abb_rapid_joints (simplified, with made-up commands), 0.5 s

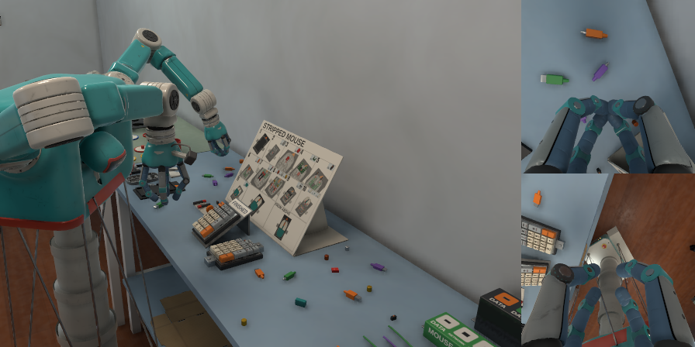R joints 105 66 -83 129 -71 81 69, 335 -185 262, 1 -1 -100, -97 -24 -1, 29, tips 0 -21 123, 22 0 123, 0 21 123, -21 0 123. L joints 54 114 -86 127 -115 46 92, 317 551 106, 27 21 -94, 60 73 33, 0, tips 0 7 119, 6 0 119, 0 -6 120, -6 0 119. Torso joints 438. Base. Camera 660 -1132 702, -11 92 -37, 99 12 1
T_ROB_R: MoveAbsJ [104.7,65.8,-83.3,129.0,-70.8,80.5,68.7], v10, fine, tool0;
T_ROB_R: g_MoveTo 29.1;
T_ROB_R: Set_thumb [0.0,-21.2,123.2];
T_ROB_R: Set_index [21.6,0.0,122.9];
T_ROB_R: Set_middle [0.0,21.2,123.3];
T_ROB_R: Set_ring [-21.1,0.0,123.1];
T_ROB_L: MoveAbsJ [53.7,114.2,-85.8,126.6,-114.9,45.5,91.5], v10, fine, tool0;
T_ROB_L: g_MoveTo 0.0;
T_ROB_L: Set_thumb [0.0,6.8,119.4];
T_ROB_L: Set_index [5.8,0.0,118.6];
T_ROB_L: Set_middle [0.0,-6.3,119.7];
T_ROB_L: Set_ring [-5.9,0.0,118.9];
Set_torso [437.9];
Set_base [0.0,0.0,0.0];

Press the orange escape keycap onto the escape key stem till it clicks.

T_ROB_R: MoveAbsJ [104.7,65.8,-83.3,129.0,-70.9,80.5,68.7], v10, fine, tool0;
T_ROB_R: Set_thumb [0.0,-20.8,123.2];
T_ROB_R: Set_index [21.3,0.0,122.8];
T_ROB_R: Set_middle [0.0,21.9,122.9];
T_ROB_R: Set_ring [-21.0,0.0,123.1];
T_ROB_L: MoveAbsJ [47.9,113.8,-90.2,104.8,-101.8,27.8,89.5], v300, fine, tool0;
T_ROB_L: Set_thumb [0.0,1.7,115.9];
T_ROB_L: Set_index [-1.9,0.0,112.8];
T_ROB_L: Set_middle [0.0,3.4,112.6];
T_ROB_L: Set_ring [2.1,0.0,113.0];
